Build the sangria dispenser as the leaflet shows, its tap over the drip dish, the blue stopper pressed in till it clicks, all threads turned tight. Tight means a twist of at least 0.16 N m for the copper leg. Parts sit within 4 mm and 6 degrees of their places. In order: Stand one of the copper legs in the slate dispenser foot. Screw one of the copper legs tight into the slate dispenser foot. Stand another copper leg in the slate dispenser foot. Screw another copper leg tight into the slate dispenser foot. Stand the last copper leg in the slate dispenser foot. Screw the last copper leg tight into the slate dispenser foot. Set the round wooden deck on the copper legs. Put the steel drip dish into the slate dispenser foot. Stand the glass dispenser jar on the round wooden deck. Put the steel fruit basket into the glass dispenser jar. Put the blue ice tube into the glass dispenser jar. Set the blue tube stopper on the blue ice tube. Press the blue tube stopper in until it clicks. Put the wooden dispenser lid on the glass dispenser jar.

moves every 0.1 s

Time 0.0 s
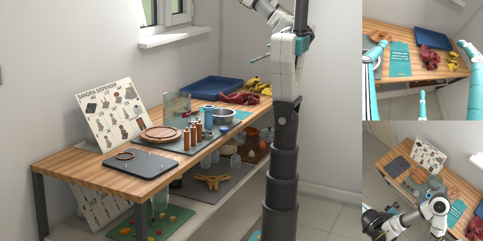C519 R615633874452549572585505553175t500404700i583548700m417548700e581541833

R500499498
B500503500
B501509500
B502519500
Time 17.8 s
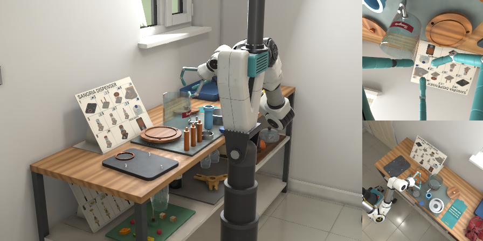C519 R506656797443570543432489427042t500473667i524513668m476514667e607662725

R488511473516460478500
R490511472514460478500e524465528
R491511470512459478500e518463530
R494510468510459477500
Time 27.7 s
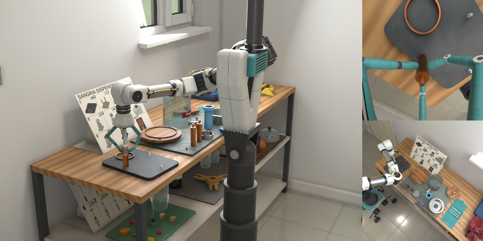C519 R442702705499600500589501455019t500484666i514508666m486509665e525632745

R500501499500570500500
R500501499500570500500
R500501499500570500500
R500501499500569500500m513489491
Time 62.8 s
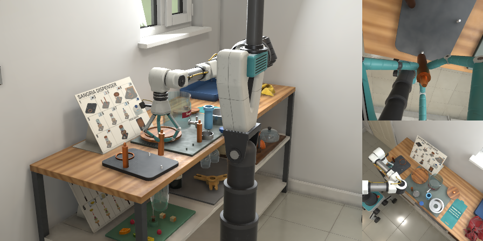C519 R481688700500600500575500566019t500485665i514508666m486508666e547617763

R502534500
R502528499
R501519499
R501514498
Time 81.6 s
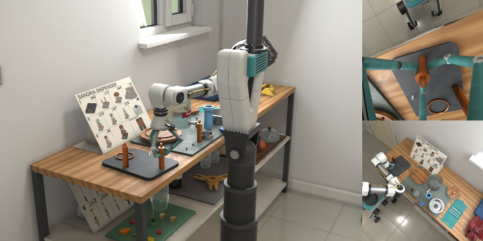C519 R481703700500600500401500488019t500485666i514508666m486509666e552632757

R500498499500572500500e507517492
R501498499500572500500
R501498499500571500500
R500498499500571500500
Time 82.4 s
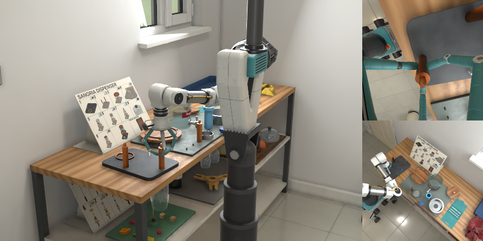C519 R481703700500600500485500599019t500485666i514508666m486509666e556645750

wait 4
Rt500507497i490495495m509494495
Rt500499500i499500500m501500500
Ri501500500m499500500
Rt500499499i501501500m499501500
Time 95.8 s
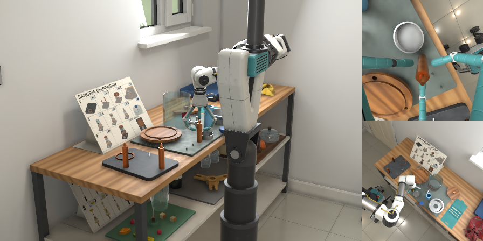C519 R523703780500600500497500400041t500474668i524513667m477513668e607596766

Rt500512500i490495500m511494500
Rt500501499i498499500m501499499
Rt500504498i495498498m505497497
Rt500509495i491495495m510494494
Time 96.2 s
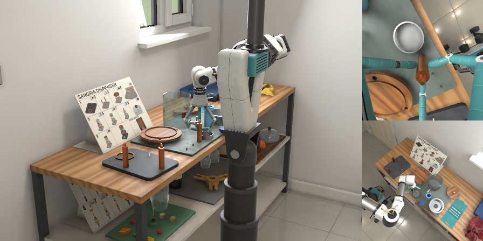C519 R523703780500600500497500400025t500481667i517509667m484509667e607596766

R501497499t500512494i487493493m513492493
R501487499t500509495i490494494m511493494
R498476497500497500500
R486467488500487500500t500508496i490494495
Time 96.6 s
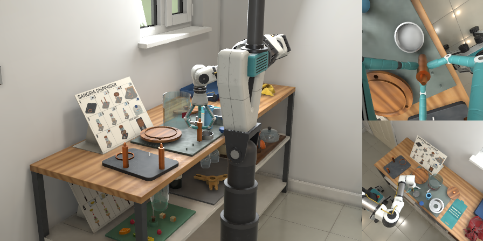C519 R523700780500600500497500400020t500485666i515508666m486509666e608594766

R473466477500474500500
R458472466500461500500t500509495i488494493m512492493
R450480460500453500500t500511494i486493492m513491492
R445486457500449500500t500512493i484492491m515490491e456527508
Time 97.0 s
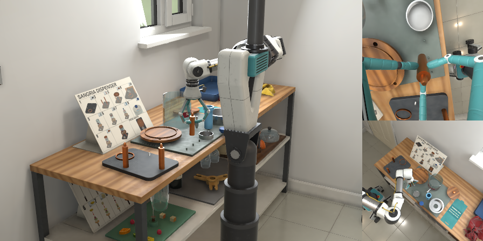C519 R512691771500600500534500406020t500485665i515508666m487509666e601599767

R444488456501448500500e450525507
R445489456501448500500
R445489455500448500500t500511494
R445489456500448500500
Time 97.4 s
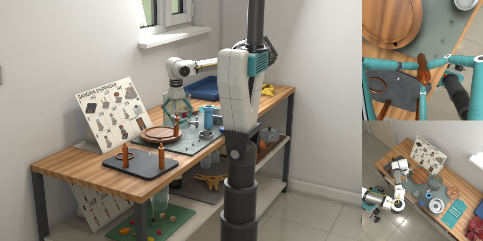C519 R493688757500600500581500441019t500485665i515508666m486509666e584607769

R444490455500448500500
R445489456500448500500
R446489457500449501500
R455490463500456501500
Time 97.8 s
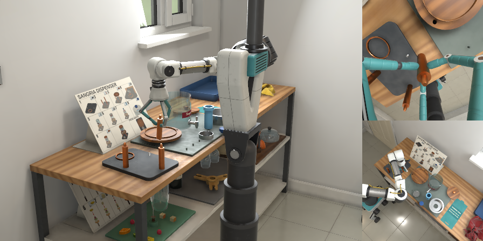C519 R475685743500600500600500497019t500485665i515508666m486509666e563613767

R465493471500466501500
R479495482500479501500
hold
hold
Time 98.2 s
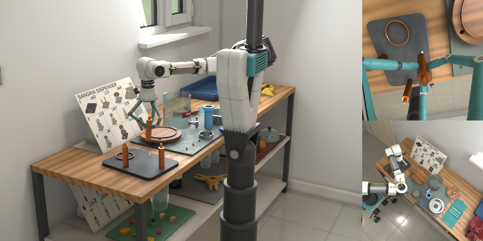C519 R465684736500600500596500528019t500485665i515508666m486509666e552614765

hold
hold
Rt500510495i484493491m515489490
R500500499
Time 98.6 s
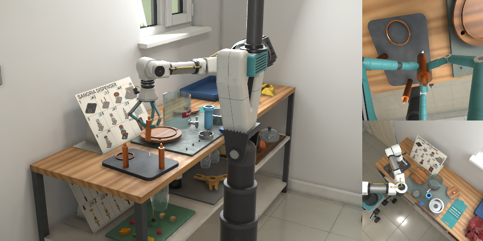C519 R465684736499600500596501528019t500485665i515508666m486509666e552614765

R501506499
R502516499
R503528498501500499500
R503535498
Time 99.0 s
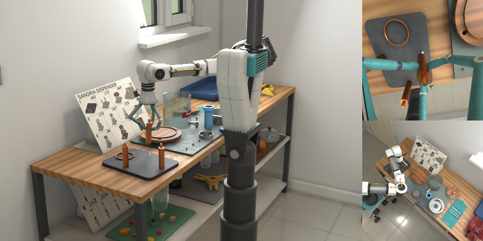C519 R466688736500600500596500528019t500485665i515508666m486509666e553616765

R503534498
R502527499
R502519499
R500513499500500501500
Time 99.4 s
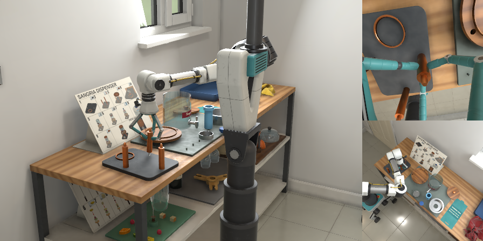C519 R466699736500600500596500528019t500485665i515508666m486509666e553620763

R499510499
R499508498
R499505498
Rt500513494i485495492m515491490
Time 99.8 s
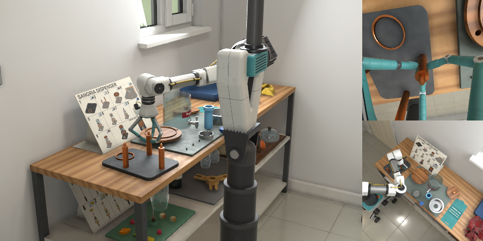C519 R465701736500600500596500528020t500483666i514508665m487508665e553622763

hold
hold
R502502499500522500500e502500501
R501502499500544500500
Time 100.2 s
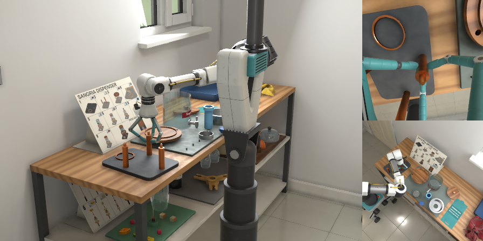C519 R465701736500600500597500524020t500484666i514508665m487508665e553622763

R501502499500561500500
R501502499500567500500
R501501499500568500500
R501502499500569500500
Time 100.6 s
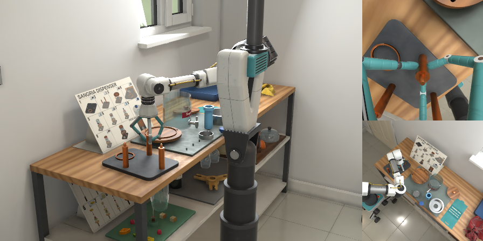C519 R465701735500600500589500455020t500484666i514509665m487509665e553625761

R501502500500569500500
R501501500500570500500
R501501499500570500500
R501502499500569500500
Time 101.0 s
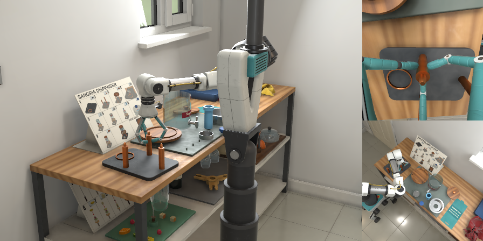C519 R465701736500600500531500405020t500484666i514509665m487509665e554629759

R501502499500569500500
R501501499500569500500
R501501499500570500500
R501501499500569500500
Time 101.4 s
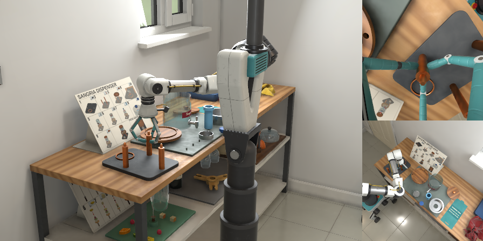C519 R465702736500600500455500411020t500484666i514509665m487509665e554634757

R501501499500569500500
R501501499500569500500
R501501499500570500500i485493492m514488490
R501501499500570500500
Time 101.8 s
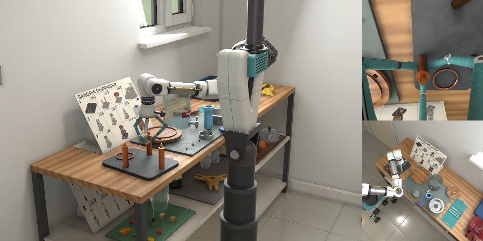C519 R465702736499600500405499468019t500484666i514509665m487509665e555640753

R501501499500570499500
R501501499500569499500e500510492
R501501499500569499500e500504496
R501501499500569500500e501498502
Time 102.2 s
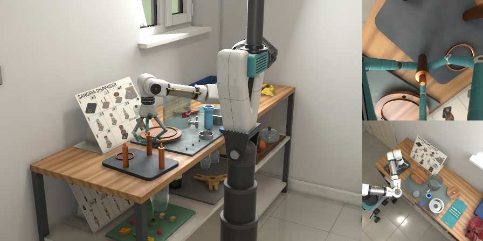C519 R465702736500600500410500544019t500484666i514509665m487509665e555645749

R501501499500569500500e501501499
R501501499500569500500e501500501
R501501499500569500500e500503498
R501501499500568500500e500500500
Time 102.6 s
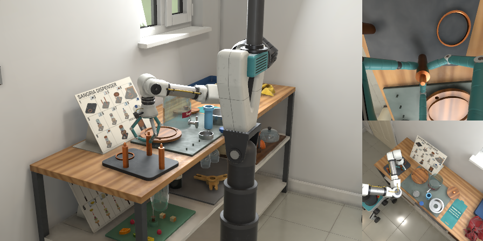C519 R465702736499600500468499595019t500484666i514509665m487509665e555645749

R501501499500561500500e500501499
R500501499500550500500e501495504
R500501499500533500500
hold
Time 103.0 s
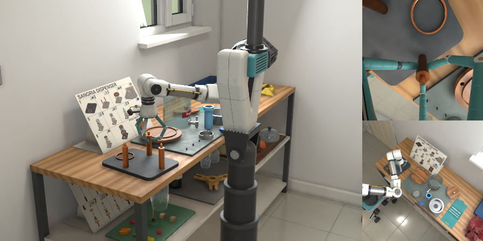C519 R465702736499600501527499596019t500484666i514509665m486509665e555644750

hold
hold
hold
R501501499499500499500t500509495i489495495m511491493
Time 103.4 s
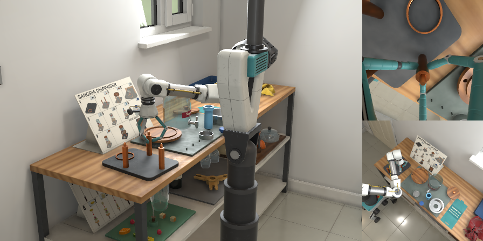C519 R465702736499600501532499595019t500484666i514509665m486509665e555644750

Rt500503498i496498498m504497498
Rt500499500i500500501m500500501
Rt500499500i501501500m499501500
Rt500498500i502501500m498501500
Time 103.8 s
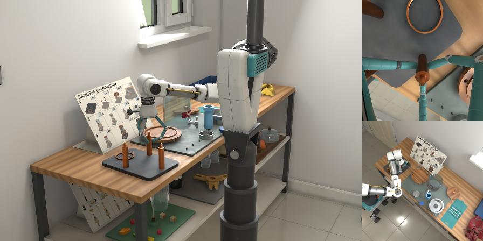C519 R465702736500600500532500595023t500482666i515509666m485509666e554644750

Rt500498500i502501500m498501500
Rt500497500i503502500m497502500
hold
Rt500498501i502501501m498501501
Rt500498501m498501501
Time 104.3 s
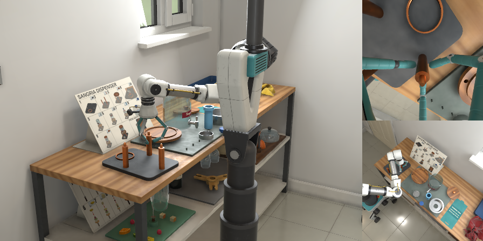C519 R465702736500600500532500595031t500478667i519511666m482511666e555644750

R500499499500497500500i501500501
R500499499500478500500i501500501e501490508
R500499499500456500500m499500501
R500499499500438500500
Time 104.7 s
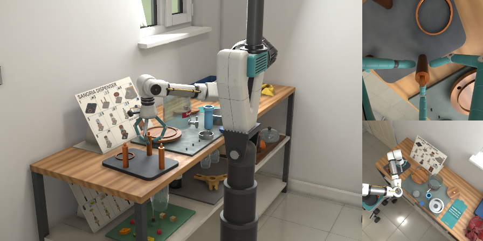C519 R465702736500600500503500600033t500477667i520511667m480512667e554642751

R500498499500431500500
R500498498500429500500
R501498498500429500500
R501499499500429500500
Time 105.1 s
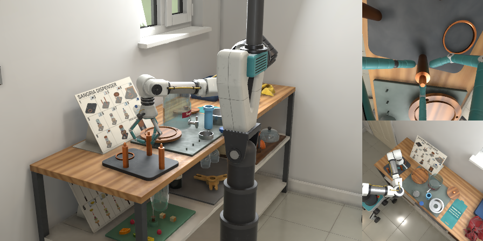C519 R465702736500600500430500572033t500477667i520511667m480512668e554636755

R500499499500428500500e501480512
R501499499500428500500
R500498499500428500500
R500499499499429500500
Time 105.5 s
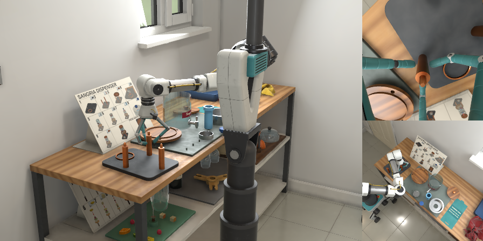C519 R465702736500600500400500498033t500477667i520511667m480512668e554630759

R501499499500429500500
R501499499500429500500
R500498498500428500500
R500498498500428500500
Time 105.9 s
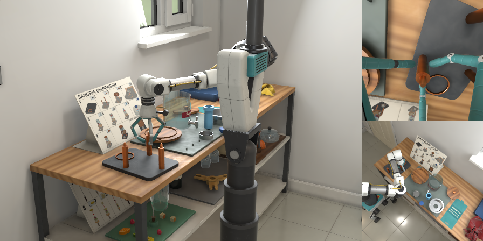C519 R465702736500600500433500425033t500477667i520511667m480512668e554626761

R500499499500428500500
R501499499500428500500e498485506
R501499499500429500500
R501499499501429500500
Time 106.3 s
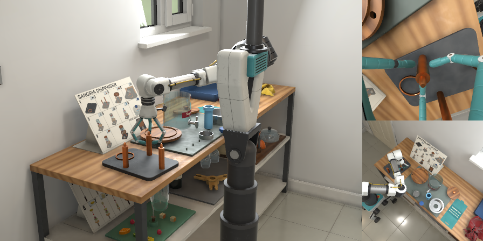C519 R465702736500600500499500400033t500477667i520511667m480512668e553621763

R500499498501428500500
R500498498500428500500
R500498498500430500500
R501499499500438500500
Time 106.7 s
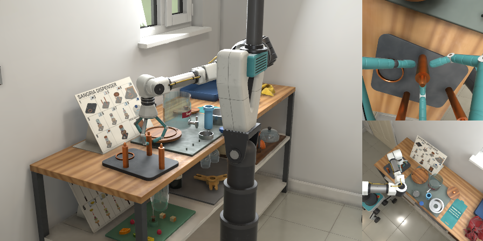C519 R465702736500600500578500438033t500477667i520511667m480512668e552618764

R500499499500448500500
R501499499500466500500
R500498499
hold
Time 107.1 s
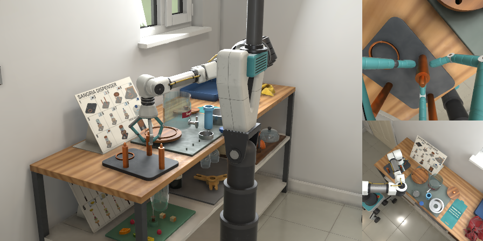C519 R465702736500600500596500471033t500477667i520511667m480512668e551616764

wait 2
Rt500502501i498499500m502498500
Rt500504501i496498500m504497500
Rt500505500i496498500m504497500
Rt500505500i496498500m504498500
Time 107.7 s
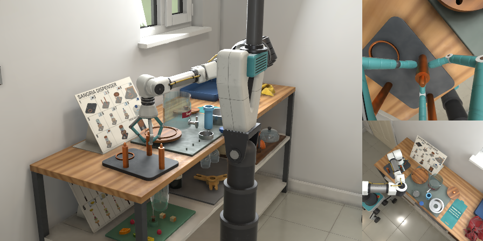C519 R465702736500600500596500472025t500481668i516510667m483509667e551616764

Rt500505500i496498500m504498500
Rt500503498i496498498m504498498
Rt500509493i489493493m512494492
Rt500515489i483490488m518490487
R501498499500504500500i483490489
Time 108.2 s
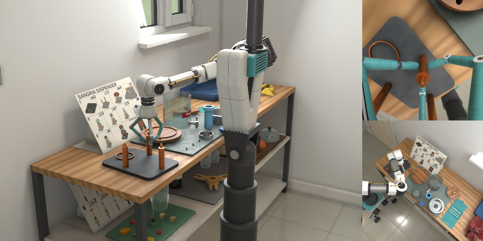C519 R465703736500600500596500471019t500485666i514508666m486508666e551616764

R501498499500523500500t500515491i482490489m519489488e501500500
R501498499501545500500
R501498499501561500500
R501498499501568501500i481491488m518488488
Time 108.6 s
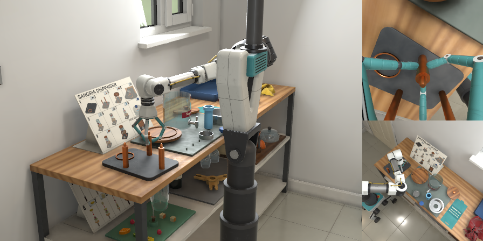C519 R465703736501600500578500437019t500485666i514507666m486509666e551617764

R501498499500571501500
R501498499500572501500
R501498499500572500500e503509497
R500498499500572500500
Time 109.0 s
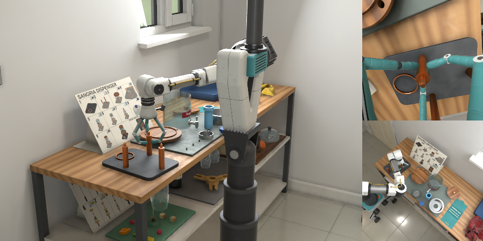C519 R465703736500600500508500400019t500485666i514507666m486509666e553621763

R500498499501572500500
R500498499501572500500
R500498499501572500500
R501498499500571500500i480491488m517487488
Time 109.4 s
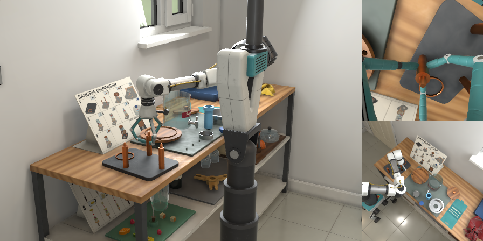C519 R465703736500600500432500426019t500485666i515507666m487509666e553625761

R501498499500571500500
R500498499501572500500e503512495
R500497499501572500500
R500498499501572500500
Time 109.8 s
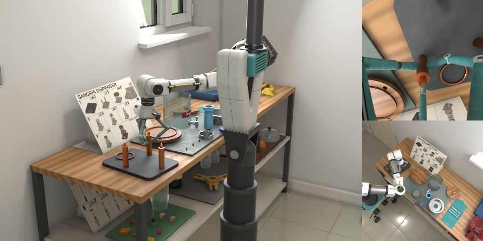C519 R465703736500600500400500499019t500485666i515507666m487509666e554630759

R501497499500572500500t500514492i479492488m517486488
R501498499500572500500
R500498499500572500500e502515492
R501498499500571500500
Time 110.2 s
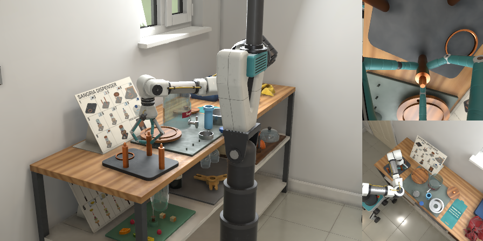C519 R465703736500600500431500573019t500485666i514508666m486509666e555636756

R501497499500571500500
R501497499500570500500
R501497499500563500500
R501498499500552500500
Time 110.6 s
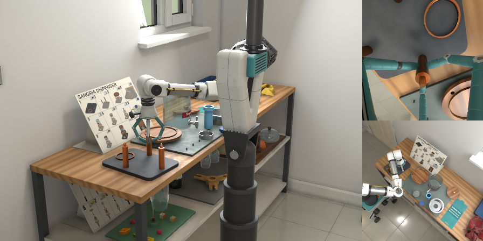C519 R465703736500600500503500600019t500485666i514508666m486508666e555642752

R501498499500534500500
hold
hold
Ri479493488
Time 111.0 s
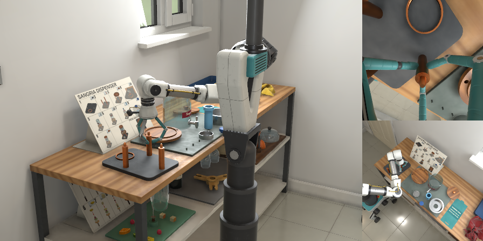C519 R465703736500600500533500595019t500485666i514507666m486508666e555644750

hold
hold
Rt500507496i489496494m509493494
Rt500499500i500499500m501500500
